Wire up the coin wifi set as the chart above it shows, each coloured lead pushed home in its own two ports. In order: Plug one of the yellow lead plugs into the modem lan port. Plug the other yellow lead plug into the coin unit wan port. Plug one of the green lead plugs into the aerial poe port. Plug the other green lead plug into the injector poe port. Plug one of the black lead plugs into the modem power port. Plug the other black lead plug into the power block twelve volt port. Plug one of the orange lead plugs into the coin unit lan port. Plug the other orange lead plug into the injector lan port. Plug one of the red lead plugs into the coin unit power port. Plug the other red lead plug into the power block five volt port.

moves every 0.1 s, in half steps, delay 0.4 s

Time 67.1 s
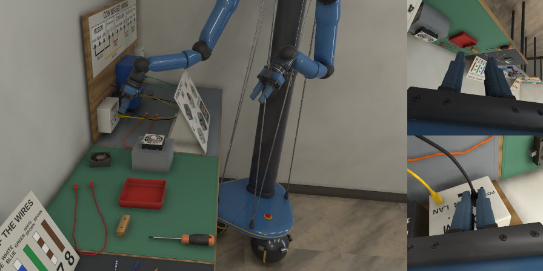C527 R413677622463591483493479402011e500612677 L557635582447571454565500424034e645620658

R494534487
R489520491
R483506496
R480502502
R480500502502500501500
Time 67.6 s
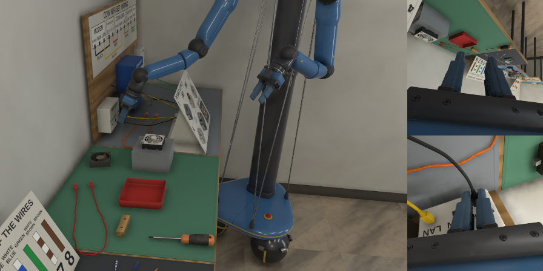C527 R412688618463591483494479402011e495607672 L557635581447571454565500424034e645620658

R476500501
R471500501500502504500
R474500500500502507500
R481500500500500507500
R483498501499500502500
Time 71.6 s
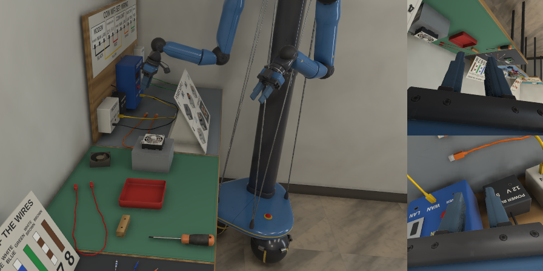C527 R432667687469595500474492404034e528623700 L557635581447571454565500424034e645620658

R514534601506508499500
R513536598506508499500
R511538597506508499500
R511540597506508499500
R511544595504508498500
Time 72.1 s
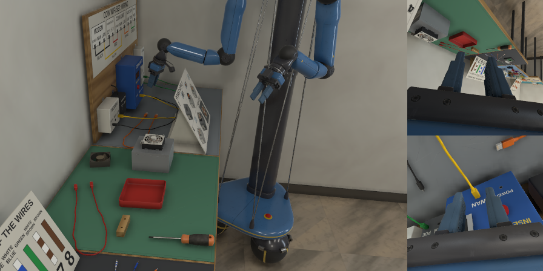C527 R437674715471595505467495406034e533623702 L557635582447571454565500424034e645620658

R509550586504506498500
R507556575506506499500
R505552551
R502540527503502499500
R501522510
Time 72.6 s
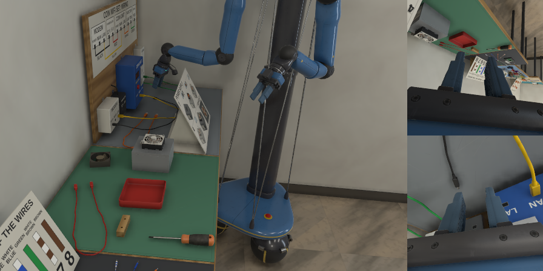C527 R440686740473596510461498408034e530623704 L557635581447571454565500424034e645620658

R501506503
hold
hold
R494516501500500500492
R491534504
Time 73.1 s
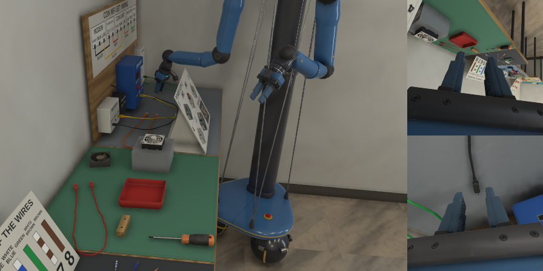C527 R441695748474596512459500409034e527622706 L557635581447571454565500424034e645620658

R489540502
R489540502
R491534504
R494526501
R497512501
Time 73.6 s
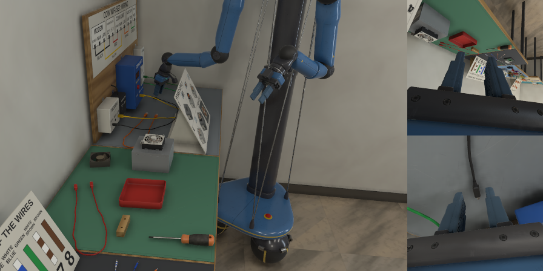C527 R440701748474596512459500409030e524622708 L557635582447571454565500424034e645620658

R500504500
hold
hold
R500504500500500500474
hold
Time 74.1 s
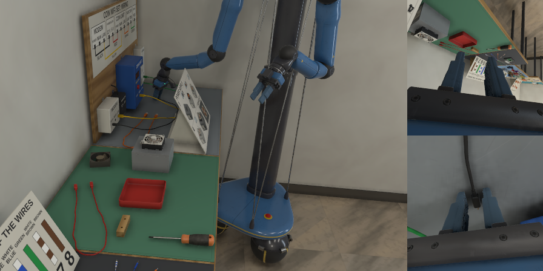C527 R438706749473596512459500409026e521621709 L557635581447571454565500424034e645619658

hold
hold
hold
hold
R500500500
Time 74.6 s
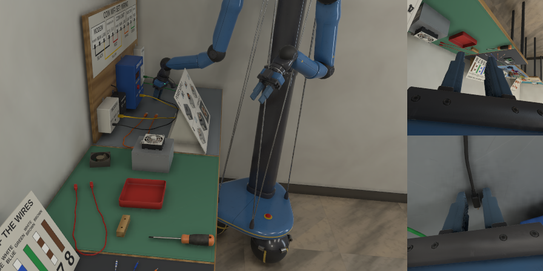C527 R438706749473596512459500409021e521621709 L557635581447571454565500424034e645620658

R500478500
R502452494499502497500
R511432471498502492500
R523422448499504487500
R530424431499504483500
R532432421497504482500
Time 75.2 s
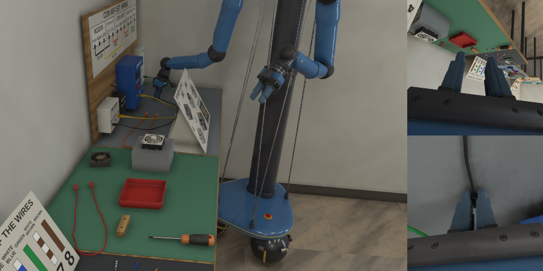C527 R438703749474596512459500409011e523622708 L557635582447571454565500424034e645620658

R530438415497504482500
R528444411497504482500
R521448407500502486500
R516452404500498488500
R507458400504496490500
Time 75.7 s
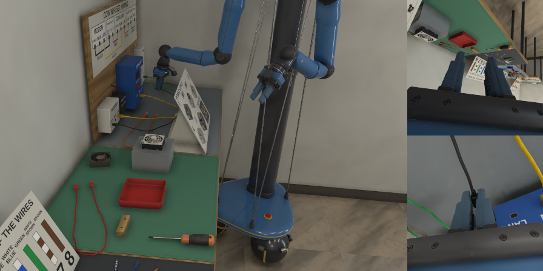C527 R445683732487598512456505410011e530623703 L557635581447571454566500424034e645620658

R498464399506494494500
R490470396507492497500
R486474396508490498500
R481478396509488501500
R476484397510486504500
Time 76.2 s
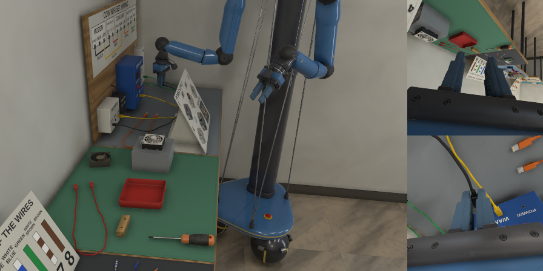C527 R449670706497599514458512410011e529623701 L557635582447571454566500424034e645620658

R466490400514484504500
R454494404516480505500
R436502419518474509500
R420512435520472510500
R416518453518474509500
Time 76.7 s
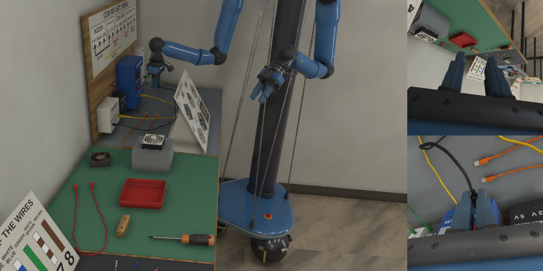C527 R443664678494597524468521408011e518621693 L557635582447571454566500424034e645620658

R421520468515474510500
R438518482511480509500
R459512490507486507500
R481504497
hold
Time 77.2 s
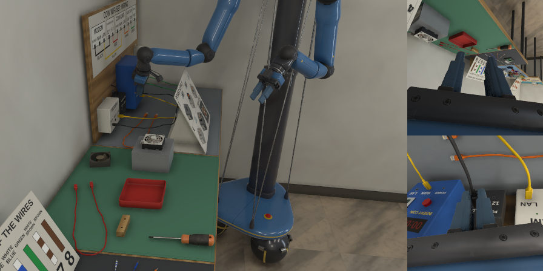C527 R424667659480590538487537408011e502613679 L557635581447571454566500424034e645620658

hold
hold
hold
hold
R500500500
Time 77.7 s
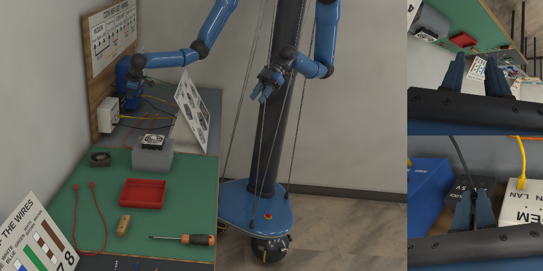C527 R416669657474587541494540409011e499611677 L557635581447571454565500424034e645620658

R499508502502500501500
R498524506501498503500
R498536511500498504500
R499542513
R498542511501498503500
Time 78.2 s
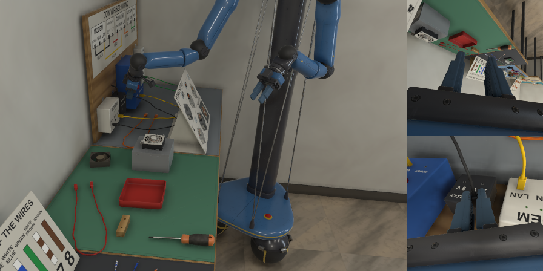C527 R416670657473587541494541409011e498611677 L557635581447571454565500424034e645620658

R498542511501498506500
R498542511500498504500
R498542511500498504500
R495534508500498504500
R488522507
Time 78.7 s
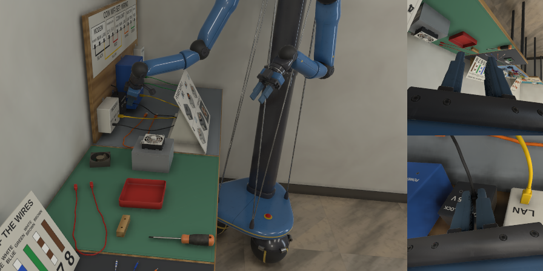C527 R415681660470586541494541409011e499611678 L557635582447571454565500424034e645620658

R482512505
R479504503
R477500502501498503500
R473498502501498506500
R470500502500498507500
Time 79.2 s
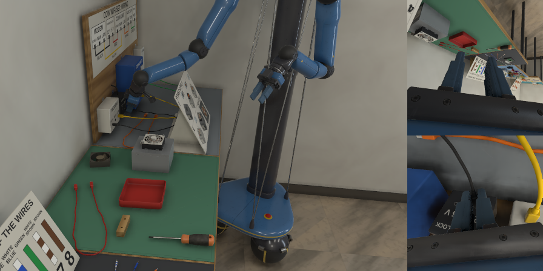C527 R413689663467585540494541409011e496609677 L557635581447571454565500424034e645620658

hold
hold
R478498500499500502500
R483498501500500500500
R487498501
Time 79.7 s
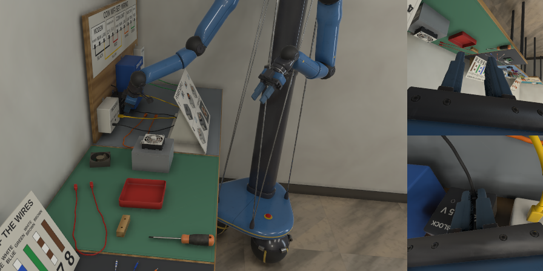C527 R411689663466585541494541409011e492607676 L558635581447571454566500424034e646620658

R494498501500498504500
R502498501
R504498500
R504498500500500500500
hold
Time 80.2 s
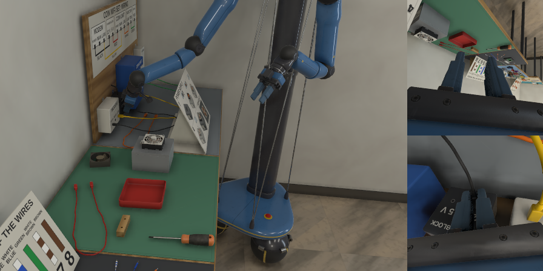C527 R411689663467585541494541409011e493608676 L557635581447571454565500424034e645620658

hold
hold
R494498501501502498500
R486498500500502496500
R481498500499502494500
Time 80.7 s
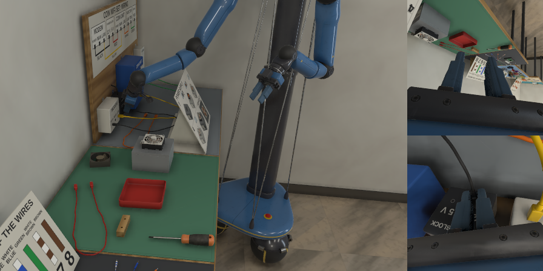C527 R411689663467585540494541409011e494608676 L557635581447571454565500424034e645620658

R478498500499502497500
R480500502500498504500
R480500502501496510500
R487500501
R493498500498498503500
R500498500500500500500
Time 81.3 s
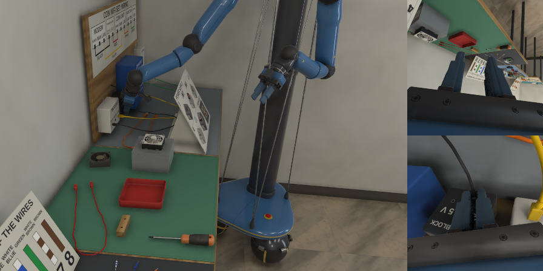C527 R411689662472587541494541409011e489605674 L558635581447571454566500424034e646620658

R504498500
R504498500500500500500
hold
hold
R503498502500500500523
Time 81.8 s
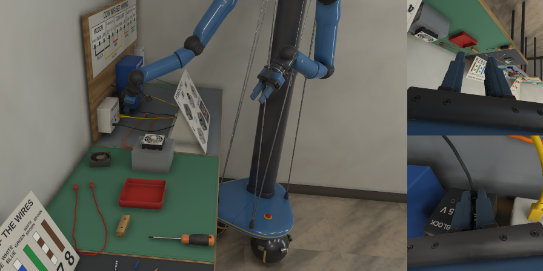C527 R411689663470586541494541409011e492607675 L557635581447571454565500424034e645620658

hold
R504498500
hold
hold
hold
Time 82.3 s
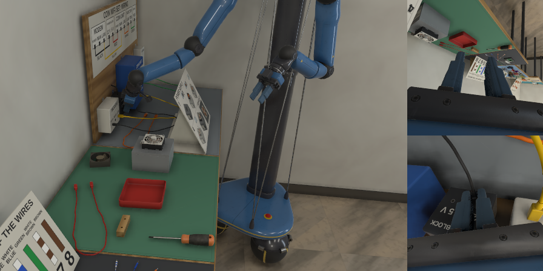C527 R411689663470586541494541409011e492607676 L557635581447571454565500424034e645620658

hold
hold
R502490497500502500500
R506474490500504500500
R512468489499510502500
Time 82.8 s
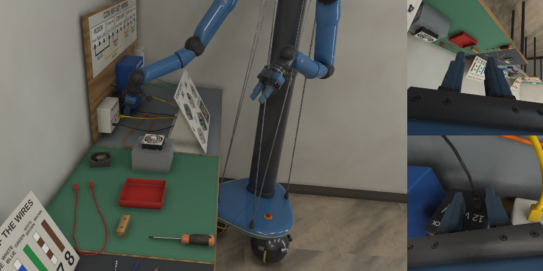C527 R411689663470586541494541409034e492607676 L557635581447571454565500424034e646620658

R514472492499518502500
R514482500499526502500
R514488504497532501500
R515490507497534501500
R513492509499536502500
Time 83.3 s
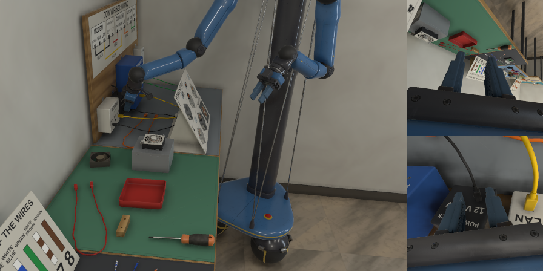C527 R414683661473586543487540410034e494608675 L557635581447571454565500424034e645620658

R515494510498536503500
R517492511498536503500
R519494512498536503500
R517496511498534503500
R516498512498534503500
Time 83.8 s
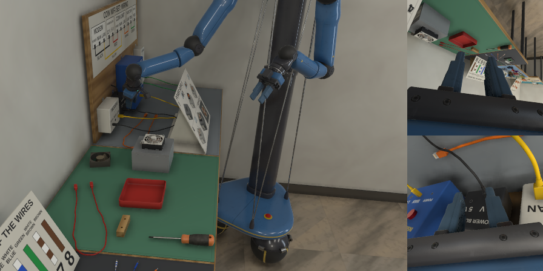C527 R417681662486587547457538418034e491606674 L557635581447571454565500424034e645620658

R516498515498536506500
R516498515500536507500
R515500517498534506500
R514502519498534506500
R515504521500534507500
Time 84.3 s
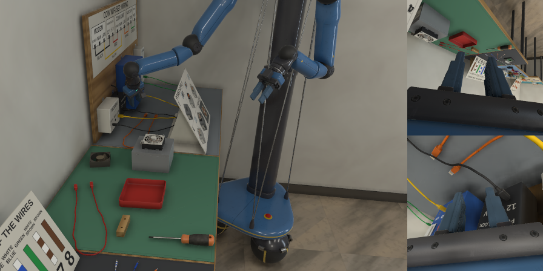C527 R422680666498587548430534437034e490605675 L557635581447571454565500424034e645620658

R513506520499534509500
R512508522499534509500
R510508525499534509500
R508510529501534510500
R508512529501534510500
